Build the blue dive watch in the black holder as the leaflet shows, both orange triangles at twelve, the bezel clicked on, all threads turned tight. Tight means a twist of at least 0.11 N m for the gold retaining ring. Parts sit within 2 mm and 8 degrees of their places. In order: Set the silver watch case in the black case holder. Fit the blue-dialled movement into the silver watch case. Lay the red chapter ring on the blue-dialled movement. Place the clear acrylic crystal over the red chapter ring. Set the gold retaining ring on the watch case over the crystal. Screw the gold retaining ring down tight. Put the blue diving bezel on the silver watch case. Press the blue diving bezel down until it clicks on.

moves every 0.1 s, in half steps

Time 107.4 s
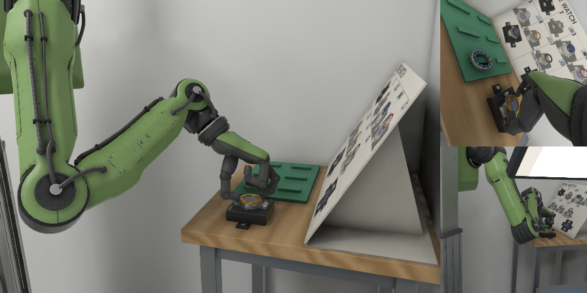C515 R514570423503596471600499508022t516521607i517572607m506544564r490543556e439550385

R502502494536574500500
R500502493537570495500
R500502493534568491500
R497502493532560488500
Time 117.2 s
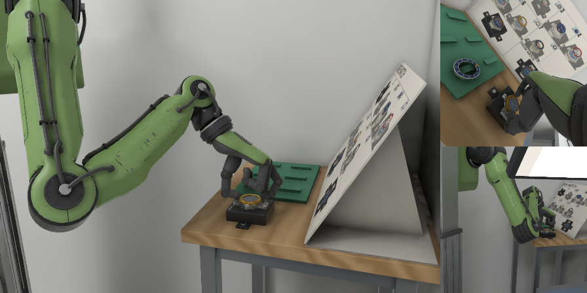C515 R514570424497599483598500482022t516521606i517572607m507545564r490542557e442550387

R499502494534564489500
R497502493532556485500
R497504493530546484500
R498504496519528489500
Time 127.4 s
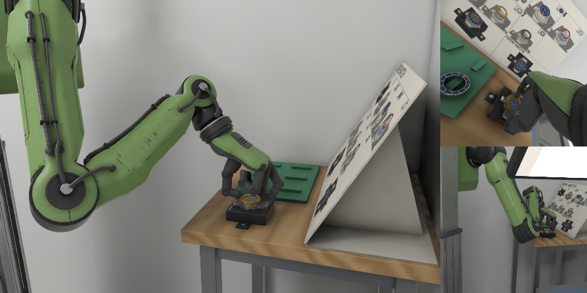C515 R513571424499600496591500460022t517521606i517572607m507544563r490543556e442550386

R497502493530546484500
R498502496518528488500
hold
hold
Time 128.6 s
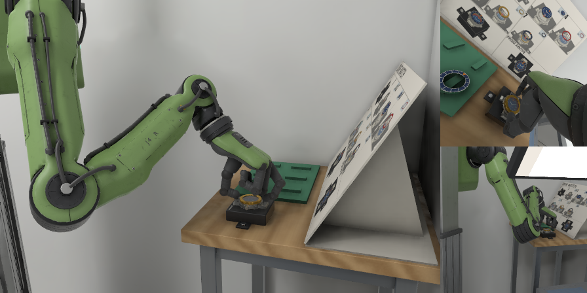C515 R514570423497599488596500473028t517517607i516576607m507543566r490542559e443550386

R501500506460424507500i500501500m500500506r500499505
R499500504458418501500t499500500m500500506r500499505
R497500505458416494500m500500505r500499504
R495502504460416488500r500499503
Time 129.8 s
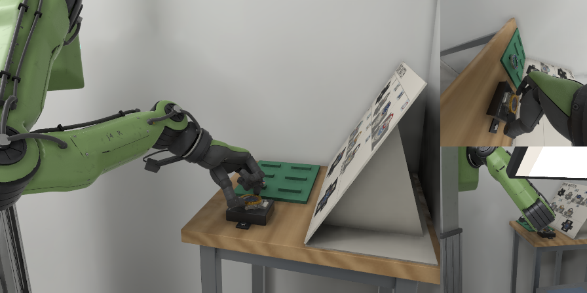C515 R515570423554575462557500582028t516517607i516577607m507544574r490540566e433529361

R500500500500500500500
hold
Rt500504500i500496501
Rt501505500
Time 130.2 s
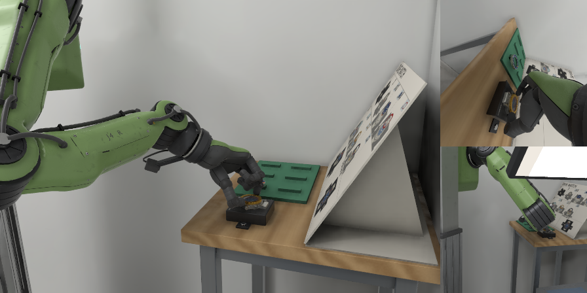C515 R515570423554575462557500582025t516519607i516574608m507544574r490540566e434529361

R499500502i501495500
Rt501500500i500499500
Rt500501499i500497499
Rt500503499i501495498m500500497r500501498
R500500500502502501500t500505499i501494498r500500497
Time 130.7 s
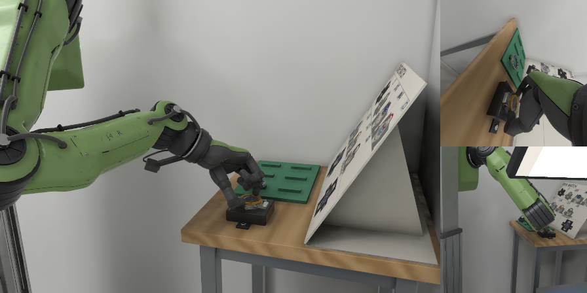C515 R515570423554575462557500582024t516520607i516573608m507544573r490540565e433529361

R500500500503512502500m500500497
R502500501504524505500t500507498i501492498m500500497r500500497
R502500501508534510500t501507498m500500497r500500497
R503500499511540512500m500500497
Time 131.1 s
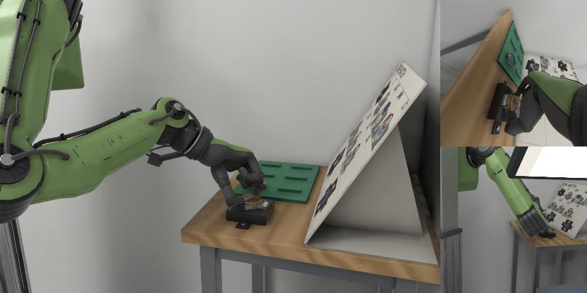C515 R514570424546578458568500573022t515521606i517572608m507544569r490540561e432537368

R504500498515546514500m500500497r500501497
R505500496519550515500
R506500494526558515500m500500497r500501497
R504500493530564513500
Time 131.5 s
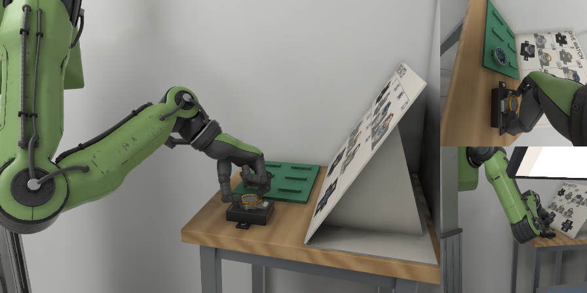C515 R514570423521588458590500544022t516521606i517572608m507544565r490541558e435547380

R504500493534570510500
R503500492536574507500m500501498r500501499
R503502492537574503500
R500502493535572497500
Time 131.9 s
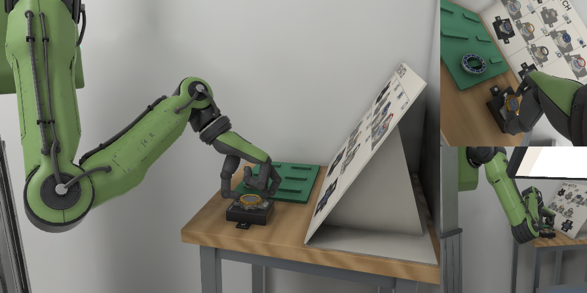C515 R514570424499597477600500495022t516521606i517572608m507545563r490542556e441550386

R500502493536568493500
R498502492534564489500
R497504493533556486500
R497504493530546484500
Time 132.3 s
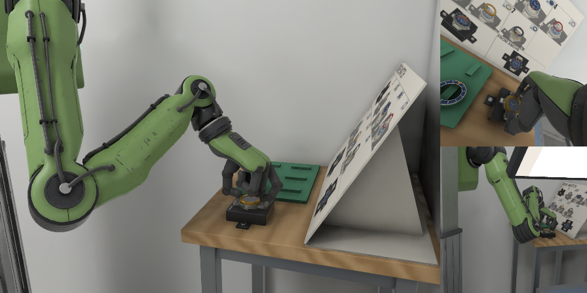C515 R513571424502600502587500451022t517521606i517572608m507545562r490542556e442550386

R499504494518528490500
hold
R499502497
hold
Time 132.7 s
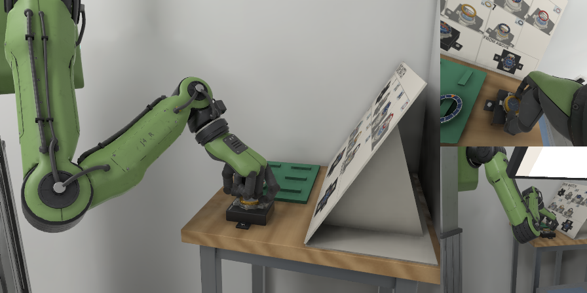C515 R513570424507599510580500440022t517521607i517572608m507545562r490542556e441549384

Rt500504499i501495499r500501500
Rt500502500i500498500r500501500
Rt500499500i500501500r500499500
Rt499498500i499502500r500499500
Rt498496500i499504500
R500502500501498498500t499496500i499504500
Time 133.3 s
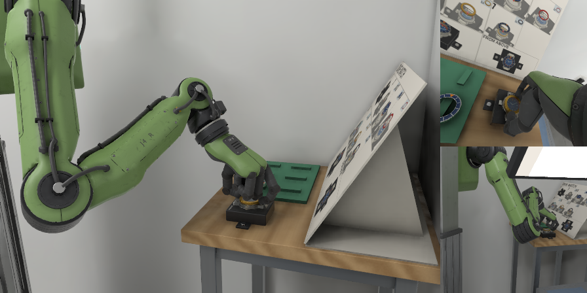C515 R513571423507599510580500440026t516519607i516574608m507545562r490542556e441549384

Rt500498500m500499503r500499503
Rm500499506r500499505
R502498501497496501500i500501500r500499505
R502496501486480507500m500500506r500499506
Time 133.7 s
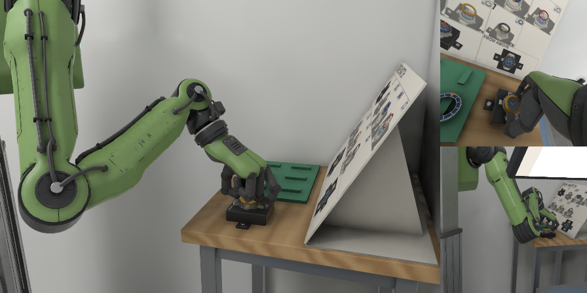C515 R513571423507599509581500441028t516517607i516577608m507544568r490541561e440549384

R503496502473462516500m500500506r500499505
R502498504463440516500
R503498507457424515500
R499500504456418509500m500500501
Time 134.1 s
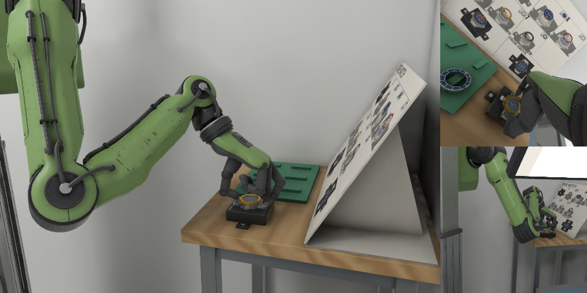C515 R514570423497599486597499477029t516517607i516577608m507544573r490540565e442550386

R499500504457418503500
R498502503465430499500
R498504503474446495500
R498502503485470497500
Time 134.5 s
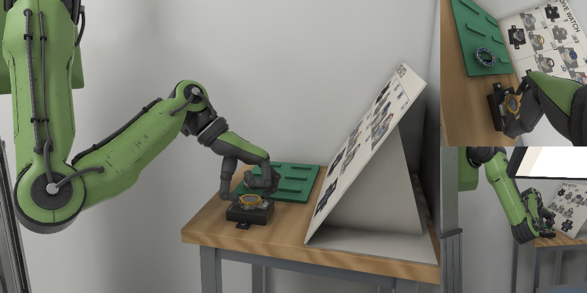C515 R514570423511592462596500527029t516517607i516577608m507544574r490540566e438549383

hold
R501500503500498500500
hold
hold
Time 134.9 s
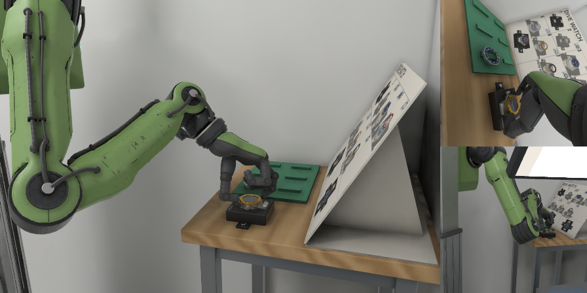C515 R514570423513591461595500532029t516517607i516577608m507544574r490540566e437549382

Rt500504500i500496500
Rt501505500i501495500
Rt501505500i501495500
Ri501495500
Rt500500499i500498499
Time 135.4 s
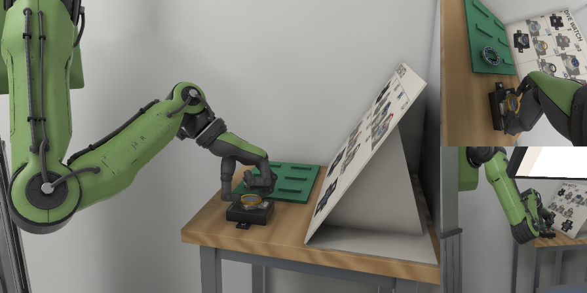C515 R514570423513591461595500532022t517521607i517572608m507544574r490540566e437549382

Rt500502499i500497499m500500498r500500498
R498502499502504501500m500500497r500500497
R499500497509518501500t500504499i500496499m500500497
R501500498517534504500i501495499m500500497r500501498
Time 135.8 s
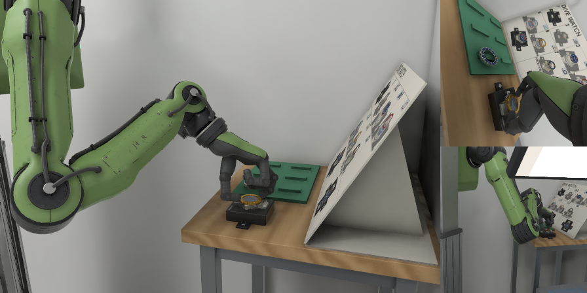C515 R514570423510593464597499524022t516521606i517572607m507544571r490540563e438549383

R502500497521542504500m500500497r500501498
R502502497522544503500t501505499i501494499m500500497r500501498
R501502496522546500500m500500497r500501498
R501502496522546500500t501506498i501493498r500501497
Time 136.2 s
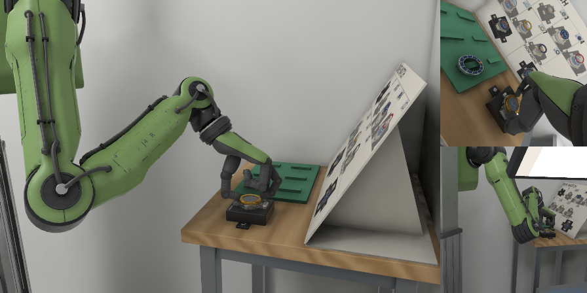C515 R514570423499598478600499492022t516521607i517572607m507544567r490542560e441550386

R501502496523544498500
R499502497522544495500t501508498i501492498m500501498r500501498
R499502497523544494500
R498502496524546492500
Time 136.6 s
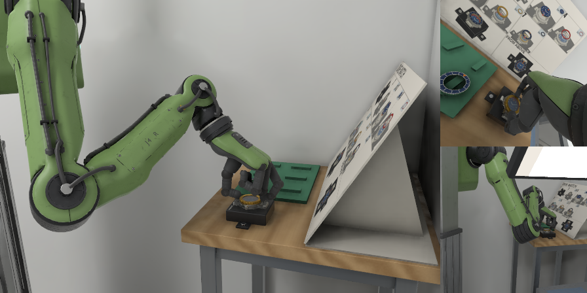C515 R513570424498600495592500462022t516521607i517572607m507545565r490543558e443550387

R498502496528546487500m500500498r500500498
R498504496527542484500
R498504496518526488500
hold
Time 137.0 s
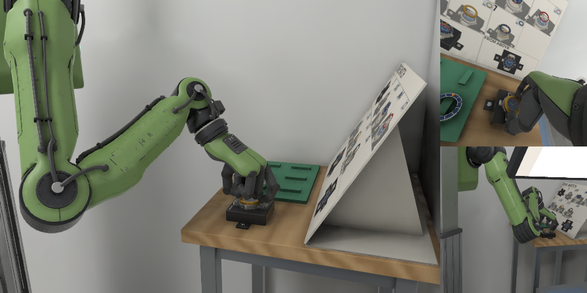C515 R513570424508599510581500441022t517521607i517571607m507545563r490543556e441549384

R501502498500502500500
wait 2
Rt501506498i501494498
Rt500502499i500498499
Rt500499500i500501500
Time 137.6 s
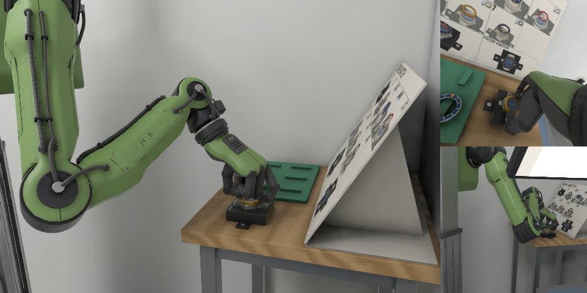C515 R513570424507599510580500441022t517521607i517571607m507545563r490543556e441549384

Rt500497500i500502500
Rt499496500i499504500
Rt499496500i499504500
Ri499503500m500499505r500498504
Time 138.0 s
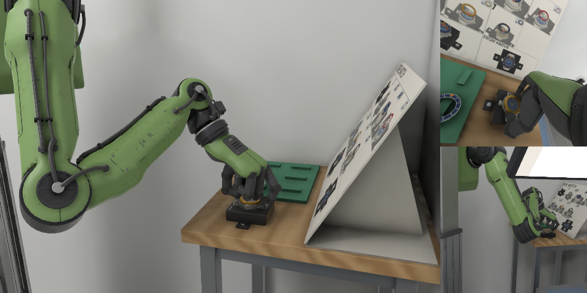C515 R514571423507599510580500441028t516517607i516576607m507545563r490543556e441549384

Rt500499500m500498507r500497506
R499500502499498502500i500501500m500499507r500498507
R501498503487480508500t500501500m500500506r500500506
R503496502474460514500
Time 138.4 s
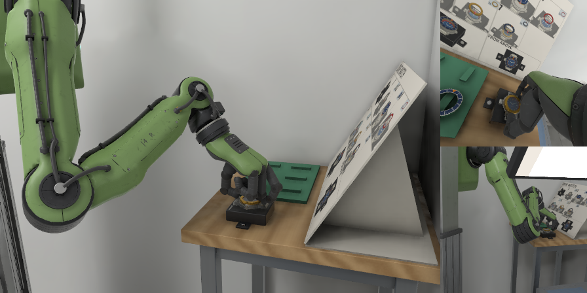C515 R513571423503600504586500448028t516517607i516577607m507543572r490540564e441549385

R503498502463440516500
R502500504457424515500m500500501r500500501
R499500504456418509500
R498500506457418503500
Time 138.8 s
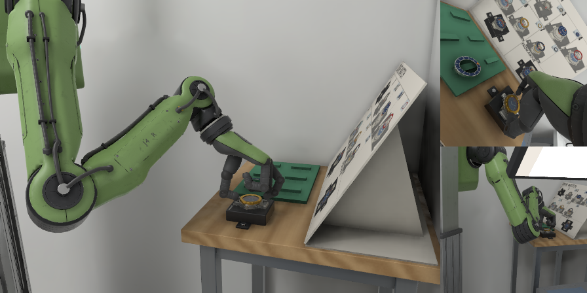C515 R514570423500597474600499499028t516517607i516577607m507543574r490540566e442550386

R497502505465430499500
R498502503473446497500
R499502502485470497500
hold
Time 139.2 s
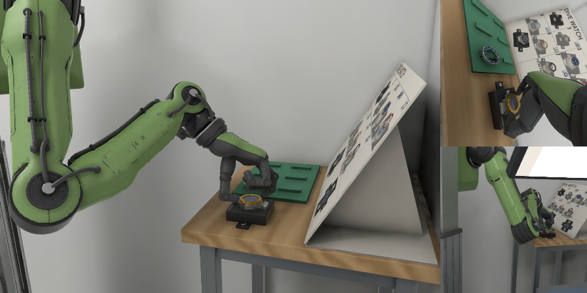C515 R514570423513591460595500532028t516517607i516577607m507543574r490540566e438549382

R501502503501498498500
hold
R500500500500500500500
hold
Rt501505499i500496500
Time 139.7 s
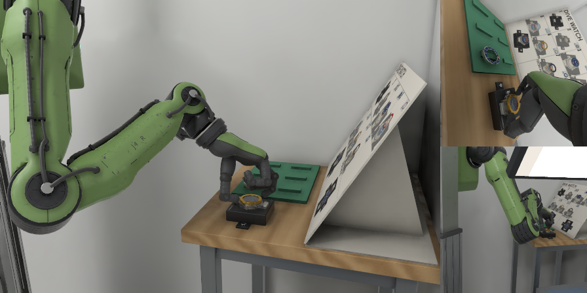C515 R514571423513591461595500532028t516517607i516577607m507543574r490540566e437548382

Rt501506499i500495500
Rt501505500
Rt500498500i501495500
Rt500499500i500498500
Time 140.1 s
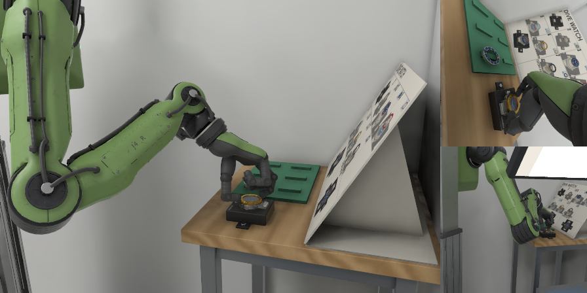C515 R514570423513591461595500532022t516520606i517572608m507543574r490540566e437548382

Rt500502499i500497499m500500498r500500498
R498500499502504501500m500500497r500500497
R498500499508518503500t501504499i501497499m500500497
R501500498517534504500i501495499m500500497r500500497
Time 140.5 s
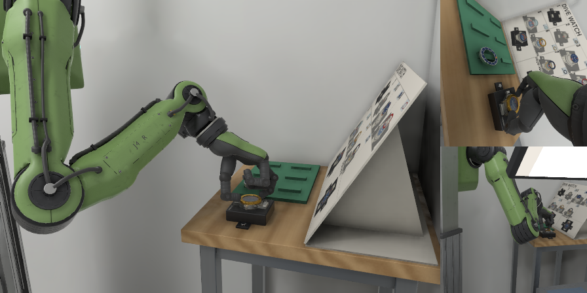C515 R514570423509593464597500524021t516521606i517572607m507543571r490540563e438549383

R502500497521542504500t501504500i501494499
R502500497522544503500t501504499m500500497r500501498
R501502496522544500500t502505499i501493498r500501498
R501502496523546498500t502506498m500500497r500501498
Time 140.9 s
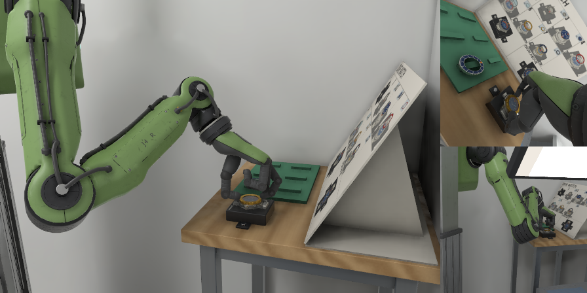C515 R514570423499597478600499493021t515521606i517572607m507543567r490541560e441550386

R501502496523546498500
R501502496522546495500t502507498i501491497m500501498r500501498
R501502496523546494500
R499502494525546490500m500501498r500501498
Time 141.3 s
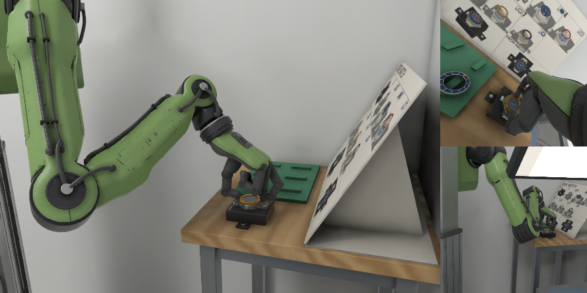C515 R513571424498600495592500462022t515521606i517572607m507544565r490543558e443550387

R498502496526546486500
R498502496527542484500
R498502496518528488500
R499502497
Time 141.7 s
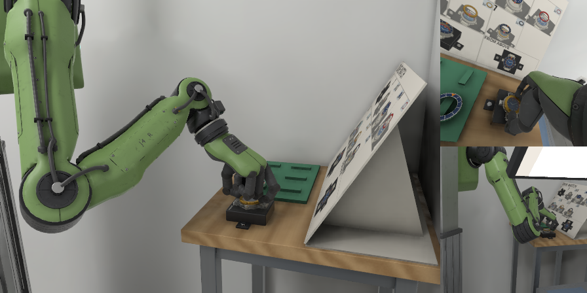C515 R513571424508599510581500441022t516521607i517571607m507545564r490543557e441549384

R501502498500502500500
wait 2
Rt502506498i500494498m500500499r500500499
Rt501502500i500498500m500500499
Rt500499500i500501500m500500501r500500501
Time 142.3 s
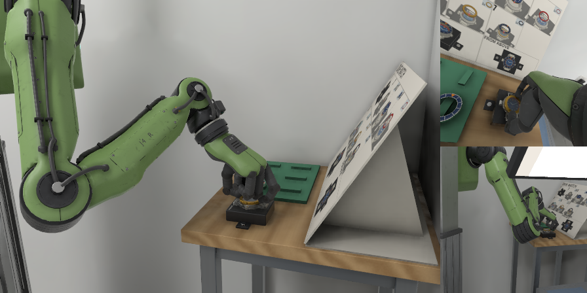C515 R513571424507599510581500441022t516521607i517572607m507545563r490543556e441549384

Rt500497500i500502500m500500501r500500501
Rt499496500i500504500
Ri500504500
Rt500498500i499503500m500499503r500499503
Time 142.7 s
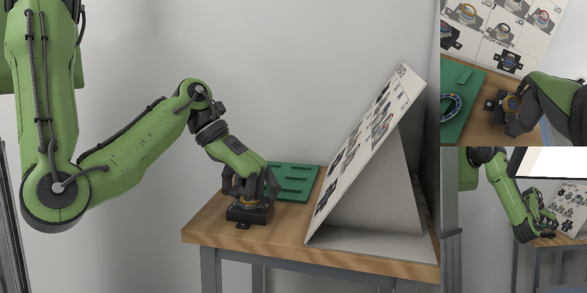C515 R514571423507599510581500441027t515517607i517575608m507545564r490543557e441549384

Rm500500506r500498506
R500500500497498501500t501500500m500499507r500498506
R502498501487482508500m500500506r500499505
R502496504474460514500m500500504
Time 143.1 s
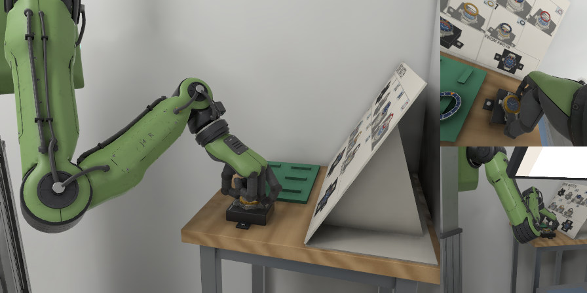C515 R513571423505600506583500445028t516517607i516577607m507543571r490541564e441549384

R502496504463438516500r500500502
R502498504457424515500
R499500504456418509500m500500501
R498502506457418503500
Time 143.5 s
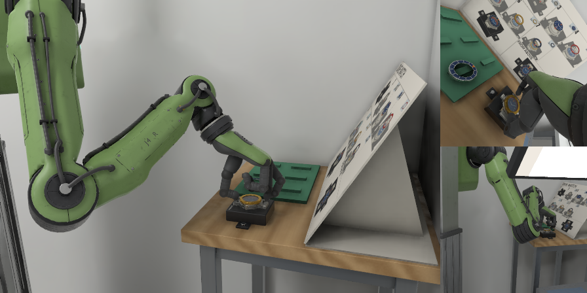C515 R514570423499597478600499492028t516517607i516577607m507544574r490541566e442550386

R497502505465430499500
R498502503474446495500
R499502502485470497500
hold
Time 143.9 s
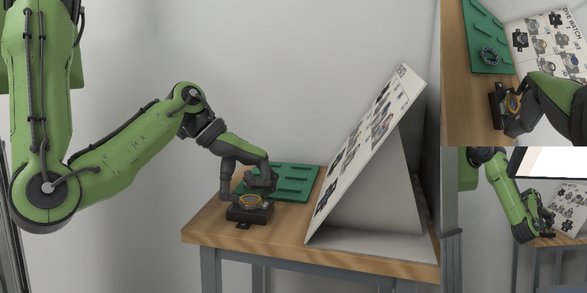C515 R514570423513591461595500531028t516517607i516577607m507544574r490541566e437548382

R501502503500498500500
hold
hold
R498500499t501504500i501496500
